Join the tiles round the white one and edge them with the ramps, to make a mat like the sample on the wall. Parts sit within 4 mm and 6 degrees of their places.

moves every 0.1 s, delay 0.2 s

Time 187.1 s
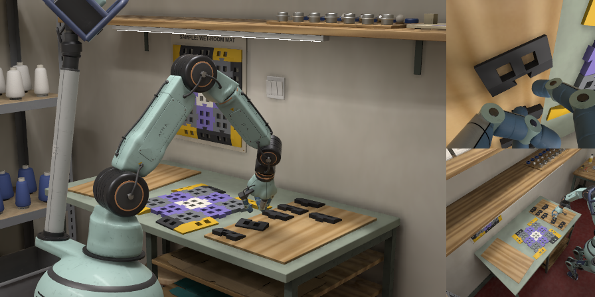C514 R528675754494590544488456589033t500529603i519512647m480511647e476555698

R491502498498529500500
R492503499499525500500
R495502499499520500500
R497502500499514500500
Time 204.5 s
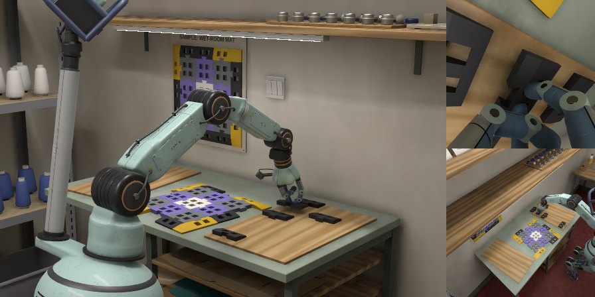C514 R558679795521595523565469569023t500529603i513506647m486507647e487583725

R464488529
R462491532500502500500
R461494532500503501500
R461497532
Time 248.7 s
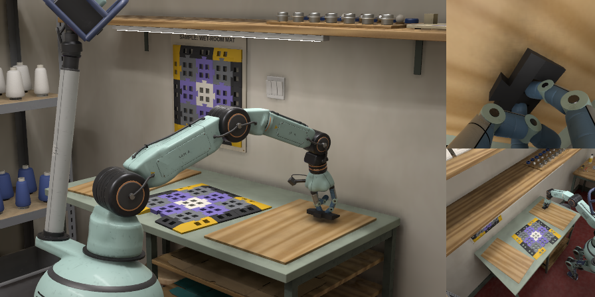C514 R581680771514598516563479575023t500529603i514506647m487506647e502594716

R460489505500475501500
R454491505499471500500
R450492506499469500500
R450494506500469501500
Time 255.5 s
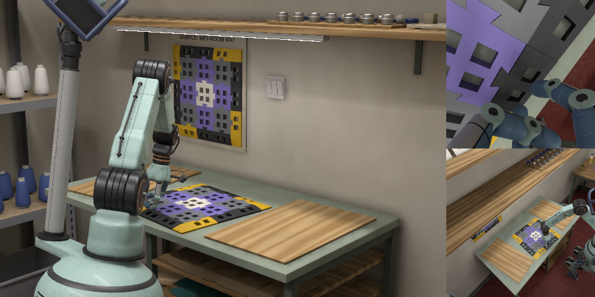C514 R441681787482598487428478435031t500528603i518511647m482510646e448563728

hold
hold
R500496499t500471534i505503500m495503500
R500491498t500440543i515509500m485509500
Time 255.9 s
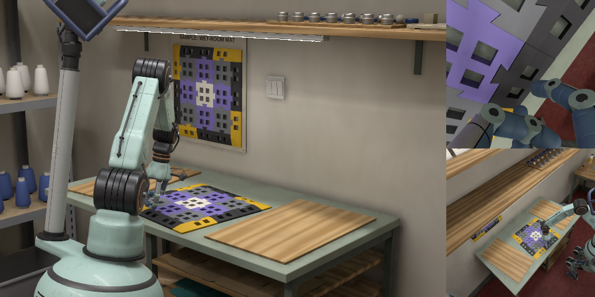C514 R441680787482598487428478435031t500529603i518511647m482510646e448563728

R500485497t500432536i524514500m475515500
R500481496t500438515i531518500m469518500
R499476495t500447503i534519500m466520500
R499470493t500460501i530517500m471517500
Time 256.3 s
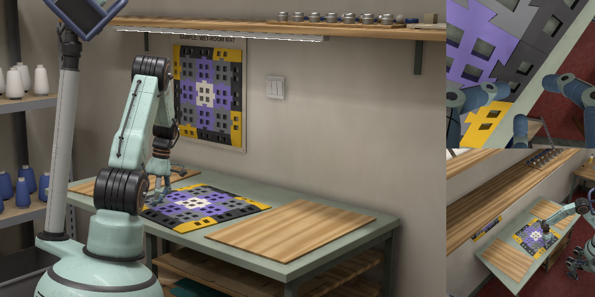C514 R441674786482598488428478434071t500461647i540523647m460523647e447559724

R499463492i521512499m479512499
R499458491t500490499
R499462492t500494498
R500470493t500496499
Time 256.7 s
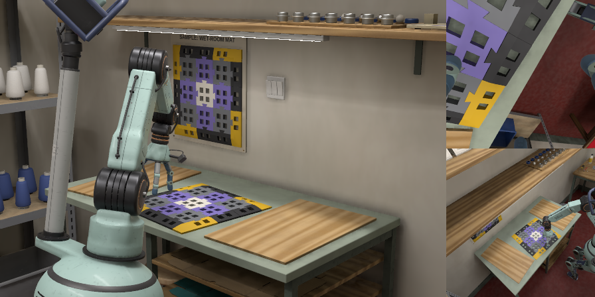C514 R440658782482598488428478434142t500421648i571541647m430541647e446552715

R500479496t500498500
R500487497
R500494499t500501500
hold
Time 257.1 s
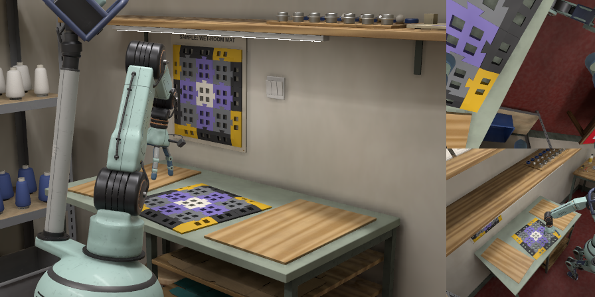C514 R440648780482598488428478434142t500417647i571541647m429541647e446549709

hold
hold
hold
hold
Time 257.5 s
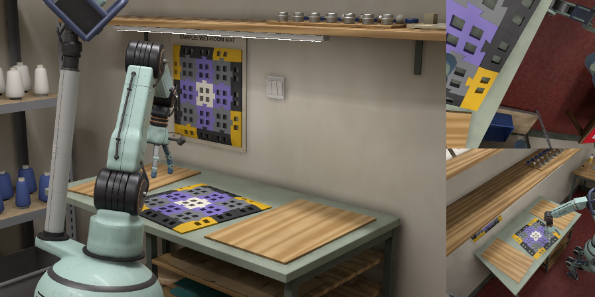C514 R440648780482597487428478434142t500418647i571541647m429541647e446549709

hold
hold
hold
hold
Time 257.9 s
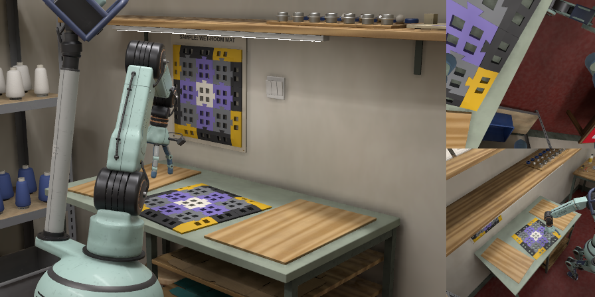C514 R440648780482597487428478434142t500418647i571541647m429541647e446549709

done
